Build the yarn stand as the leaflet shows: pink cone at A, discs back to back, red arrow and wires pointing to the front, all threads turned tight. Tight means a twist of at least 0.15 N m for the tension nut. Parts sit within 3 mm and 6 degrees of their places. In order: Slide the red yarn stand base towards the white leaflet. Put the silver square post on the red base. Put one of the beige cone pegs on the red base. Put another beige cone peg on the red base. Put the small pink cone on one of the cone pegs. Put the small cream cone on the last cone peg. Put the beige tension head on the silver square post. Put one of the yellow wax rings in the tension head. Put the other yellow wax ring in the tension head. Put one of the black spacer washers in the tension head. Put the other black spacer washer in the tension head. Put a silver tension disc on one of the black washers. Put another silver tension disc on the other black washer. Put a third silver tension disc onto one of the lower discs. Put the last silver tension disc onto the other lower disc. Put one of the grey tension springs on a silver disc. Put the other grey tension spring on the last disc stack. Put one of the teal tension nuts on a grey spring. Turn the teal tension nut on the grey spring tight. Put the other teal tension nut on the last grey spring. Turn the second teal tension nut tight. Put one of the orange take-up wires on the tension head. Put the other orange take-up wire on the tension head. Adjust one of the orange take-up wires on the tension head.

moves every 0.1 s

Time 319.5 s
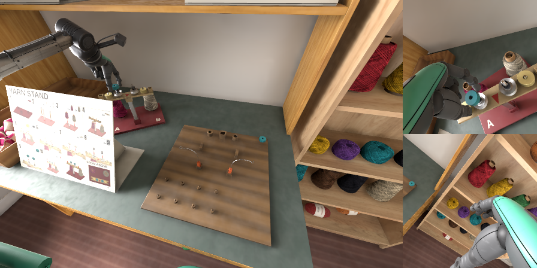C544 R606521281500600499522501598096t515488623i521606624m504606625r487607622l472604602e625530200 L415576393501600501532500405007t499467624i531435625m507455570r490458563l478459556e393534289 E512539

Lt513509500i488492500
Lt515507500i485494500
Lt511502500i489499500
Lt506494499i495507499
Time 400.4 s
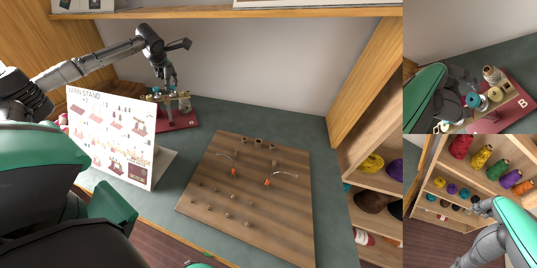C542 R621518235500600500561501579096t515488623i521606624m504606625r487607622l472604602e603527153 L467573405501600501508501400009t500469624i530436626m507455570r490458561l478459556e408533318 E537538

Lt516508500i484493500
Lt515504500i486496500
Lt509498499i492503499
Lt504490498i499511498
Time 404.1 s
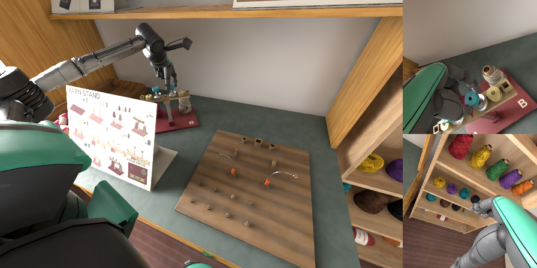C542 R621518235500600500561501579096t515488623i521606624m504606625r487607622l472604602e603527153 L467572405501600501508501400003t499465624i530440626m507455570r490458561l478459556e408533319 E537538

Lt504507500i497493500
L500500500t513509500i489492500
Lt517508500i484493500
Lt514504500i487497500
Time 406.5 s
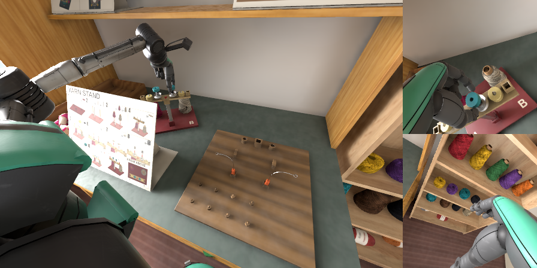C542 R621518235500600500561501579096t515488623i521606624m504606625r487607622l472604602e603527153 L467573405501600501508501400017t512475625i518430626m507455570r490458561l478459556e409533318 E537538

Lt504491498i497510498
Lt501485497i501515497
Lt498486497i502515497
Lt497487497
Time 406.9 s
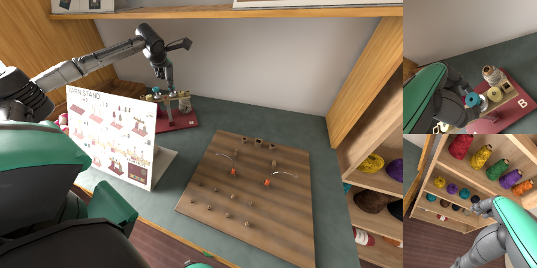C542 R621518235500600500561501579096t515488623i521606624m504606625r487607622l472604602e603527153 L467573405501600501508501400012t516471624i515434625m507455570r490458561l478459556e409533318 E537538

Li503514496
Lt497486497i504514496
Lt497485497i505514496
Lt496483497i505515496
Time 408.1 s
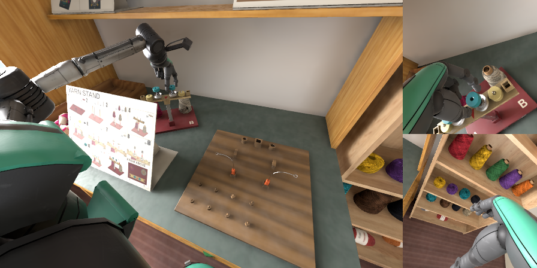C542 R621518235500600500561501579096t515488623i521606624m504606625r487607622l472604602e603527153 L467573405501600501508501400007t498468624i531437625m507455570r490458561l478459556e409533318 E537538

Lt513509500i487492500
Lt517507500i484493500
Lt513503499i488498500
Lt507495499i495506500
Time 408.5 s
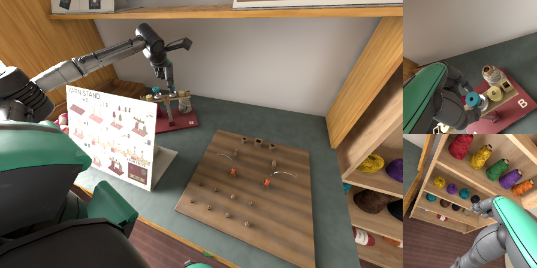C542 R621518235500600500561501579096t515488623i521606624m504606625r487607622l472604602e603527153 L467573405501600501508501400017t515475624i515430625m507455570r490458561l478459556e408533318 E537538

Lt503487498i501514498
Lt501484497i502516497
Lt497487497
Li503514496
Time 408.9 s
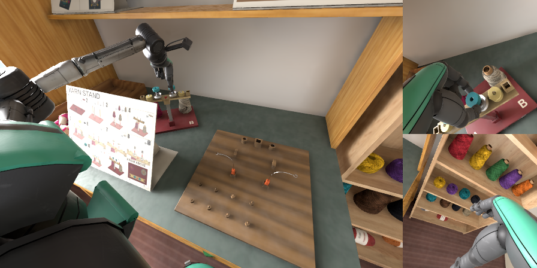C542 R621518235500600500561501579096t515488623i521606624m504606625r487607622l472604602e603527153 L467573405501600501508501400011t515471624i515434625m507455570r490458561l478459556e409533318 E537538

Lt496487497
Lt497486497i505515496
Lt496485497i505515496
Lt496484497i505516496
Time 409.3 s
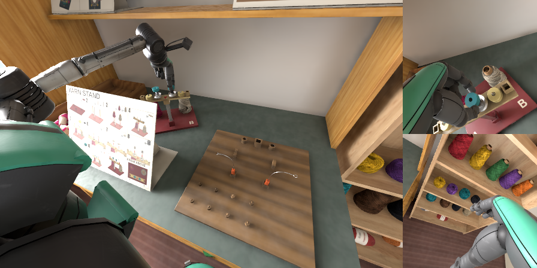C542 R621518235500600500561501579096t515488623i521606624m504606625r487607622l472604602e603527153 L467572405501600501508501400010t512470624i522435626m507455570r490458561l478459556e409533319 E537538

Lt496483497i503516496
Lt497483497i501516496
Lt498483497
Lt492503500i505496501
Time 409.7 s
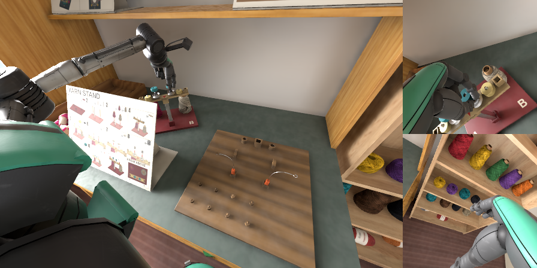C542 R621518235500600500561501579096t515488623i521606624m504606625r487607622l472604602e603527153 L467573405501600501508501400000t507458623i524450622m507455570r490458561l478459556e409533319 E537538

Lt489510501i508488503
Lt491510501i508487503
Lt500509500i500490501
Lt510509500i491491500
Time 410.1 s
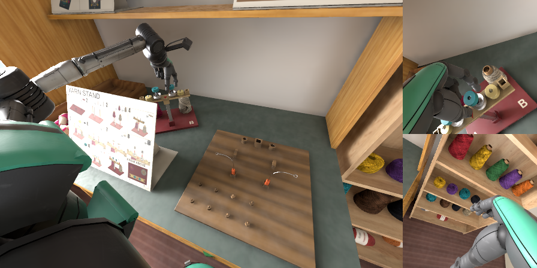C542 R621518235500600500561501579096t515488623i521606624m504606625r487607622l472604602e604527153 L467573405501600501508501400009t500469624i530435625m507455570r490458561l478459556e409533318 E537538

Lt516508500i484492500
Lt515505500i486496500
Lt509498499i492503499
L500500500t504490498i498511498
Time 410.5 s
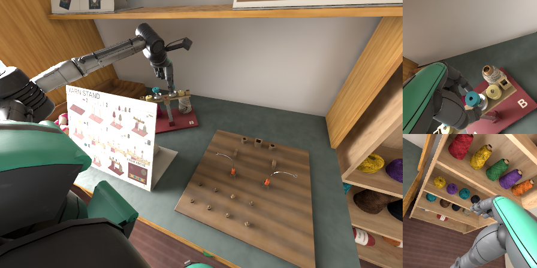C542 R621518235500600500561501579096t515488623i521606624m504606625r487607622l472604602e603527153 L467573405501600501508501400017t515475624i515430625m507455570r490458561l478459556e409533318 E537538

Lt502485497i502516497
Lt498487497i502515497
hold
Lt496487497i503514497
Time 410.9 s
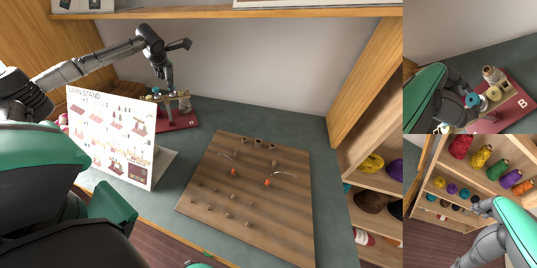C542 R621518235500600500561501579096t515488623i521606624m504606625r487607622l472604602e603527153 L467573405501600501508501400011t514471624i515434625m507455570r490458561l478459556e409533318 E537538

Lt497486497i505514496
Lt496485497i505515496
Lt497484497i505515496
Lt496483497i504516496
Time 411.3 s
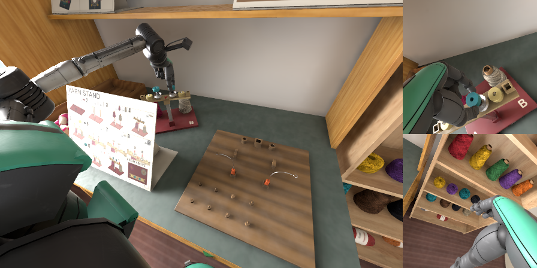C542 R621518235500600500561501579096t515488623i521606624m504606625r487607622l472604602e603527153 L467572405501600501508501400010t511470625i522435626m507455570r490458561l478459556e409533319 E537538

Lt496482497
Lt497482497i500517496
Lt493498500i503501500
Lt491508501i508490503
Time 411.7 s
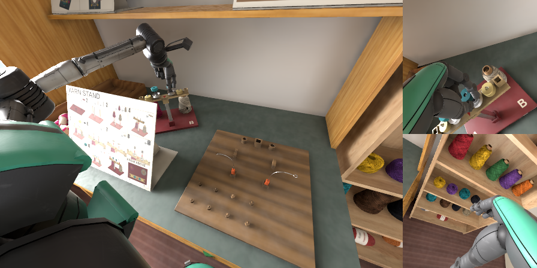C542 R621518235500600500561501579096t515488623i521606624m504606625r487607622l472604602e603527153 L467573405501600501508501400000t504461624i526446624m507455570r490458561l478459556e408533319 E537538

Lt491509500i508488502
Lt497508500i502492501
Lt506509500i493492500
Lt514509500i486492500
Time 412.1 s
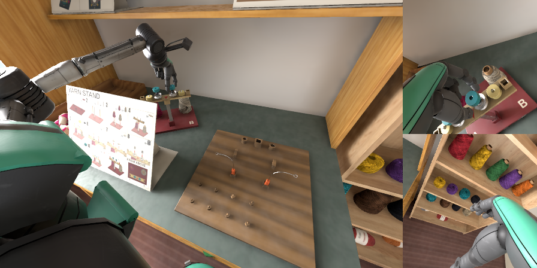C542 R621518235500600500561501579096t515488623i521606624m504606625r487607622l472604602e603527153 L467573405501600501508501400012t502471624i527434626m507455570r490458561l478459556e409533318 E537538

Lt517507500i484494500
L500499500t512501499i490500499
Lt506493499i496508499
Lt502486497i501515497
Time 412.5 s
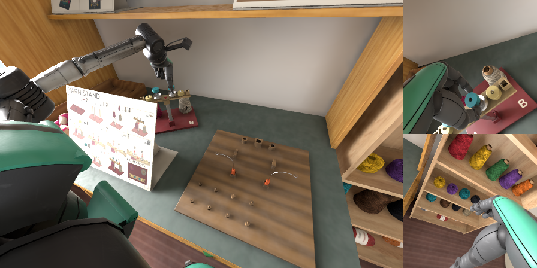C542 R621518235500600500561501579096t515488623i521606624m504606625r487607622l472604602e603527153 L467573405501600501508501400013t516472624i515433625m507455570r490458561l478459556e409533318 E537538

Lt501485497i502515497
Lt497487497i502514497
Li503513497
Lt496487497i504514496
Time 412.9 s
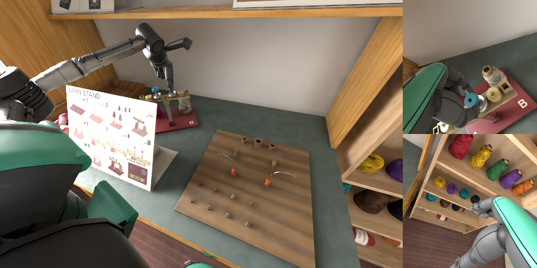C542 R621518235500600500561501579096t515488623i521606624m504606625r487607622l472604602e603527153 L467572405501600501508501400011t514471624i516434626m507455570r490458561l478459556e409533319 E537538

Lt497486497i505514496
Lt496485497i505515496
Lt495483497i504515496
Lt495483497i503516496
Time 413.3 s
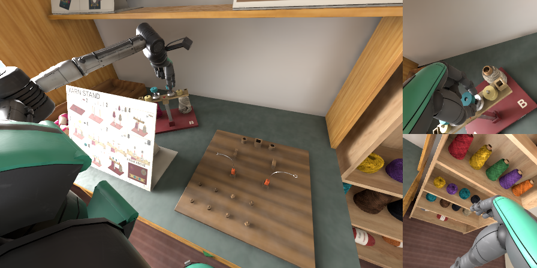C542 R621518235500600500561501579096t515488623i521606624m504606625r487607622l472604602e603527153 L467572405501600501508501400000t509461623i522445623m507455570r490458561l478459556e409533319 E537538

Lt498487498i502512497
hold
Lt490509501i507489503
Lt489511501i509486503
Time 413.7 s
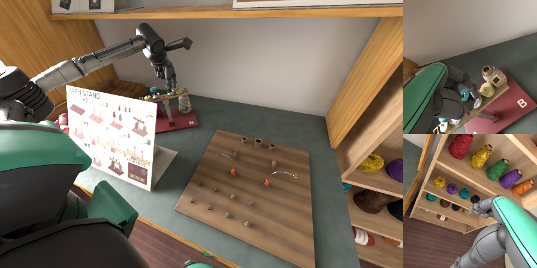C542 R621518235500600500561501579096t515488623i521606624m504606625r487607622l472604602e603527153 L467572405501600501508501400000t504460624i527446624m507455570r490458561l478459556e409533319 E537538

Lt491512501i507487503
Lt501510500i498490501
Lt511509500i489491500
Lt517508500i484493500
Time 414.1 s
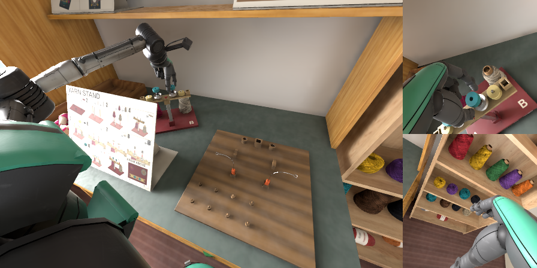C542 R621518235500600500561501579096t515488623i521606624m504606625r487607622l472604602e604527153 L467573405501600501508501400014t505473624i524432625m507455570r490458561l478459556e409533318 E537538

Lt514503500i487497500
Lt508496499i493505499
Lt503488498i499512498
Lt501485497i502516497
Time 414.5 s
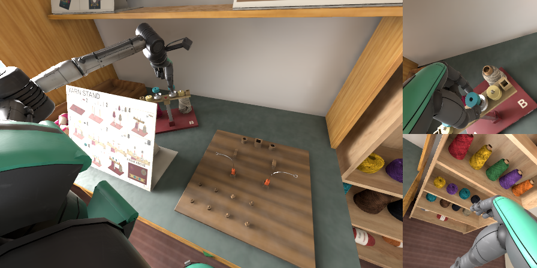C542 R621518235500600500561501579096t515488623i521606624m504606625r487607622l472604602e603527153 L467573405501600501508501400012t516471624i515433625m507455570r490458561l478459556e409533318 E537538

Lt498487497i503514497
Lt497488497i502514497
hold
Li502514496
Lt499487497i503514496
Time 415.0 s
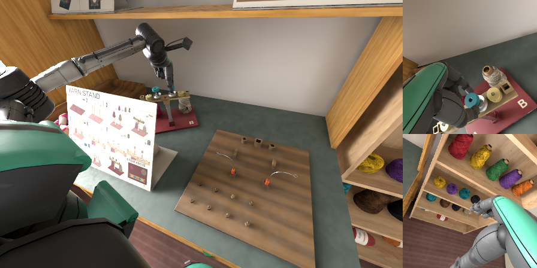C542 R621518235500600500561501579096t515488623i521606624m504606625r487607622l472604602e603527153 L467572405501600501508501400011t513471624i516434625m507455570r490458561l478459556e409533319 E537538

Li504514496
Lt498486497
Li503514496
hold
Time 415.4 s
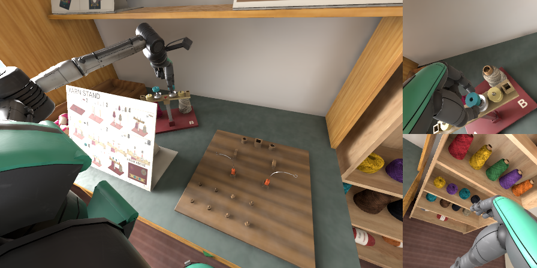C542 R621518235500600500561501579096t515488623i521606624m504606625r487607622l472604602e603527153 L467572405501600501508501400011t513471624i519434626m507455570r490458561l478459556e409533319 E537538

Lt497501500i502500500
Lt496504500i502497500
Lt496504499i501496499
Lt499503499i499496499
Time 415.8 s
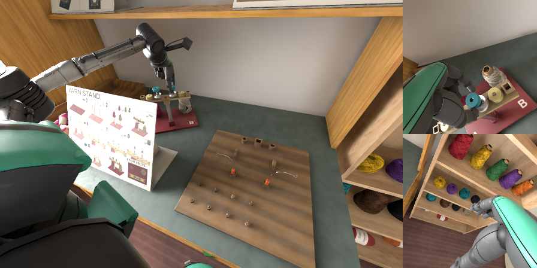C542 R621518235500600500561501579096t515488623i521606624m504606625r487607622l472604602e603527153 L467573405501600501508501400016t509474624i521432625m507455570r490458561l478459556e409533319 E537538

Lt504502500i496497500
Lt506502500i494498500
Lt507501500i495499500
Lt504497500i497504500
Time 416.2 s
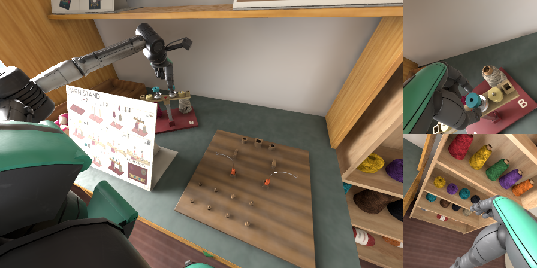C542 R621518235500600500561501579096t515488623i521606624m504606625r487607622l472604602e603527153 L467573405501600501508501400019t516476624i515429625m507455570r490458561l478459556e409533319 E537538

Lt502490499i500510499
Lt501484497i502516497
Lt497486497i502515497
hold
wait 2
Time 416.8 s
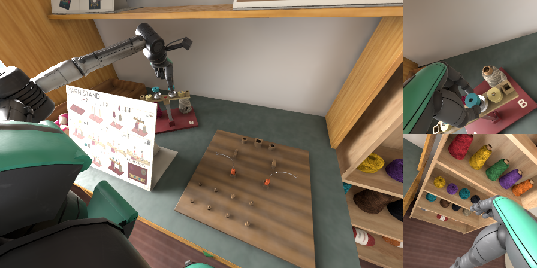C542 R621518235500600500561501579096t515488623i521606624m504606625r487607622l472604602e603527153 L467572405501600501508501400011t515472624i515435626m507455570r490458561l478459556e409533319 E537538

Lt498487496
Li503513496
hold
Lt498487497
hold
Lt500487497i501512497
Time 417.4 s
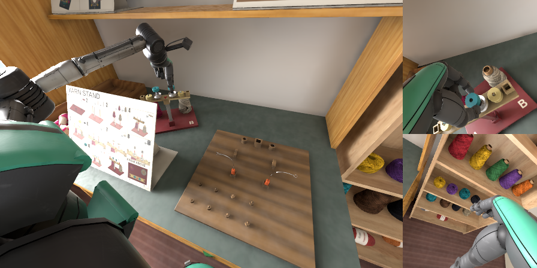C542 R621518235500600500561501579096t515488623i521606624m504606625r487607622l472604602e603527153 L467572405501600501508501400011t515471624i516435626m507455570r490458561l478459556e409533319 E537538

Lt499493498i501506498
Lt498501499i501498499
Lt497505500i501495500
Lt498504500
Lt500503500
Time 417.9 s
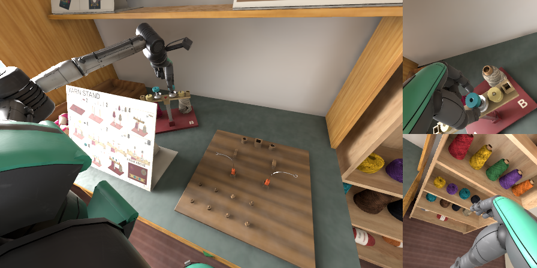C542 R621518235500600500561501579096t515488623i521606624m504606625r487607622l472604602e603527153 L467573405501600501508501400017t513475624i517430625m507455570r490458561l478459556e409533318 E537538

Li499499500
Lt502501500i498500500
Lt500500501i499500500
Lt501501500i499500500m500501503r500501503l500501501
Lm500501504r500502504l500502503
Lt501501500
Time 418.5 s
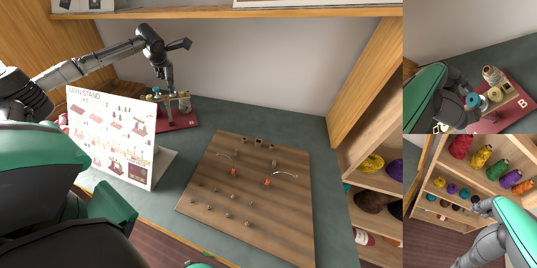C542 R621518235500600500561501579096t515488623i521606624m504606625r487607622l472604602e603527153 L467573405501600501508501400018t515476624i515429625m507456573r490459564l478460557e409533318 E537538

L500497500t500504500i499496500r500501502l501501503
L500494499t500504500
L500488500i500497500r500500501
L500483500
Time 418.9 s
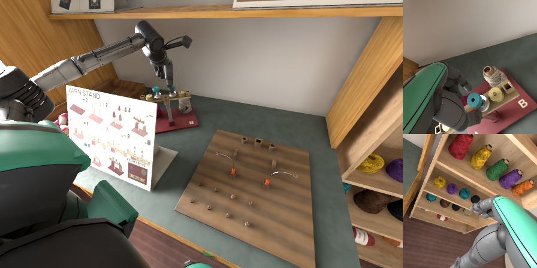C542 R621518235500600500561501579096t515488623i521606624m504606625r487607622l472604602e603527153 L467570405501600501508501400024t515480624i515426625m507456574r490460566l479461560e409533319 E537538

L500483500
L500487499
L500492500
hold
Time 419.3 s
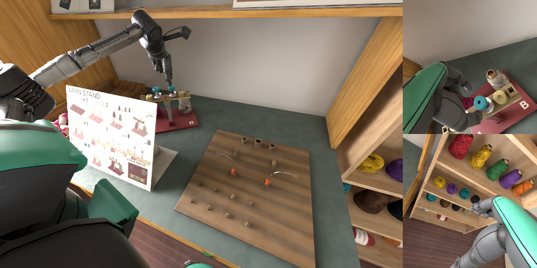C542 R621518235500600500561501579096t515488623i521606624m504606625r487607622l472604602e603527153 L467565405501600501508501400024t515481624i515426625m507456574r490460566l479461560e409532319 E537538

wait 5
L499500500
hold
hold
hold
Li500499500
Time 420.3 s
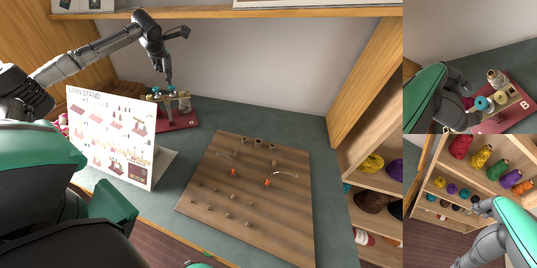C542 R621518235500600500561501579096t515488623i521606624m504606625r487607622l472604602e604527153 L466565405501600501508501400024t515481624i515426625m507456574r490460566l479461560e409532319 E537538

Lt500505501i501493501m499500507
Lt500515502i503483502m498495526
Lt500525500i505475500m498471545
Lt501526498i506479498m498448542
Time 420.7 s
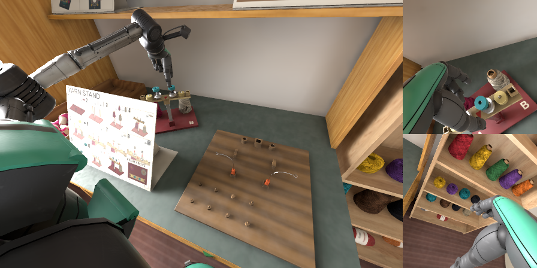C542 R621518235500600500561501579096t515488623i521606624m504606625r487607622l472604602e603527153 L466565405501600501508501400060t515499626i519405627m503443611r490460566l479461560e409532319 E537538

Li506485497m500445525
Lm503463507
Lt500503499m503483500
hold
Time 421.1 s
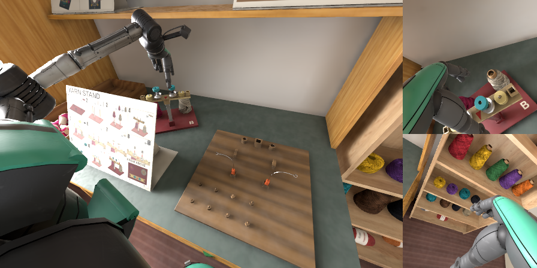C542 R621518235500600500561501579096t515488623i521606624m504606625r487607622l472604602e603527153 L466565405501600501508501400096t515512623i524394624m506395626r490460566l479461560e409532319 E537538

L500500499500499500500t500493501i500504501m501504499
L500500499500496500500t500487501i500509501m500511499
L500501500500492500500t500484501i500512501m500512500
L501502500500488500500t500487500i500512500m500513500
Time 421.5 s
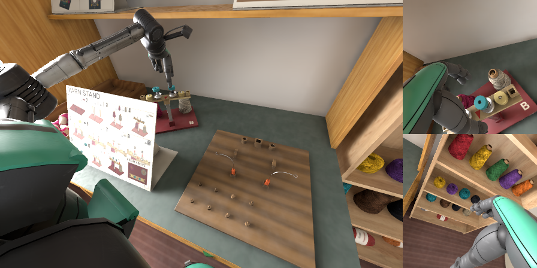C542 R621518235500600500561501579096t515488623i521606624m504606625r487607622l472604602e604527153 L467565405501600501515501401077t515498624i524405626m507405625r490460566l479461560e410532319 E537538

L500503500500483500500t500488500i500511500m500513501
L500504500499478501500t500486500i500511500m500512500
L501504500499476501500t500492500i500512500m500512500
L501504500499475501500t500495500i500511500m500511500
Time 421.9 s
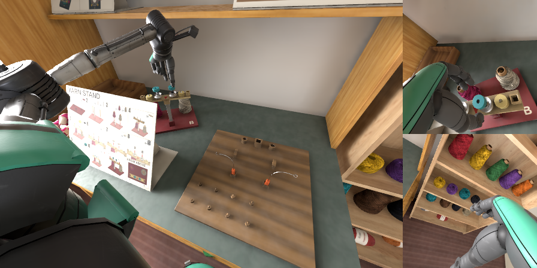C542 R621518235500600500561501579096t515488623i521606624m504606625r487607622l472604602e604527153 L467567405501600501539501408052t515485624i524417626m506419625r490460566l479461560e415532323 E537538

L501504500500475501500t500497500i500505500m500505500
L501504500500477501500i500505500m500504500
L500503500499481501500t500497500
L500502499499486500500t499500500i500501500m500501500
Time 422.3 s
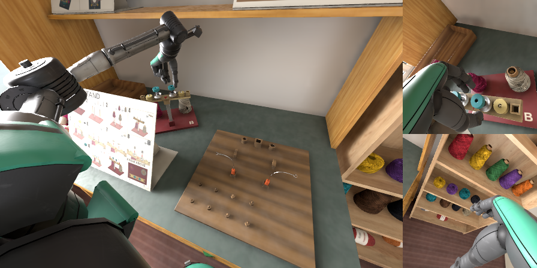C542 R621518235500600500561501579096t515488623i521606624m504606625r487607622l472604602e603527153 L467568405500600500568500427041t515482624i524426626m506426625r490460566l479461560e422533327 E537538

L500501499500491500500t500491499i500504499m500505499r500500499l500500499
Lt500498500i500501500m500501500r500501500l500500499
L499501500t500493499i500505499m500503499r500500499
L499505500t500502500i500499500m500498500r500500501l500500501
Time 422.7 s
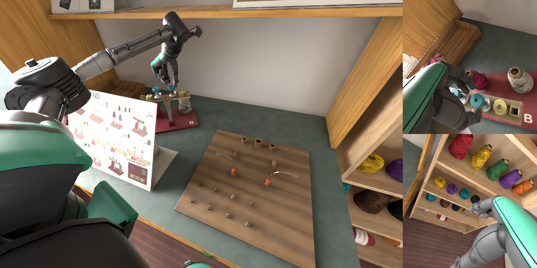C542 R621518235500600500561501579096t515488623i521606624m504606625r487607622l472604602e603527153 L467569405500600501572501430033t515477624i524429625m506429625r490460566l479461559e424533328 E537538

L500508500l500500501e498498499
L500510500
L500508500t500497501i500503501m500503501
Lt500491500i500509500m500510500
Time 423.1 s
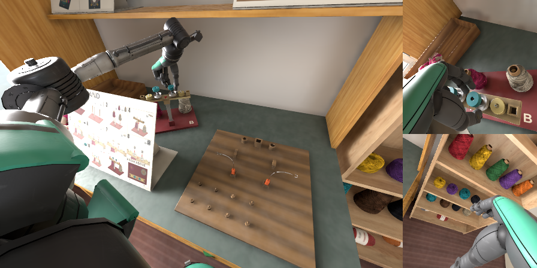C542 R621518235500600500561501579096t515488623i521606624m504606625r487607622l472604602e603526153 L467572405500600501572501430034t515478624i524428626m506429625r490460566l478461560e423533328 E537538

Lt500489500i500512500m500512500
Lt500495499i500503499m500503499r500500499l500500499
Lt501486496i499505498m499505497r500500497l501500498
Lt502474490i498510496m499509495l501500497
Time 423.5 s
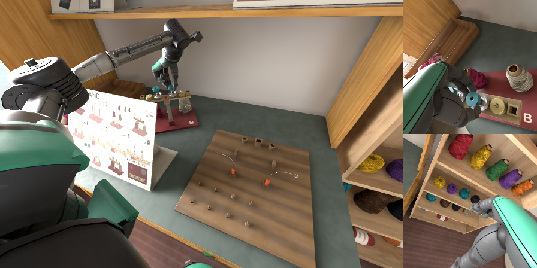C542 R621518235500600500561501579096t515488623i521606624m504606625r487607622l472604602e603526153 L467572405500600501572501430021t515470624i524434625m506435625r490460565l479461559e423533328 E537538

Lt503471488i498514495m499514494r500500497
Lt503473489i498515495r500500497l501500497
L500499500t503473489i498516495m500515494r500500497
Lr500500497l501499498
